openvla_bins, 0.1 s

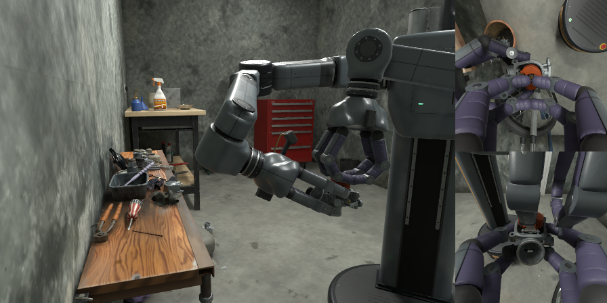R 219 101 644, 89 40 22, 19 10 -98, 53, tips 22 -36 176, 22 35 175, -22 11 174, -22 -16 174. L 245 67 623, -11 98 15, 99 10 9, 1, tips 22 10 156, 22 -10 156, -22 -6 154, -22 7 155. Camera 337, 0 -98 -18

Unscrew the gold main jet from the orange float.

128 128 128 128 128 128 64 128 128 128 128 128 128 128 128 128 128 128 128 130 128 129 131 90 122 0 128 128 128 128 128 128 128 128 128 128 128 128
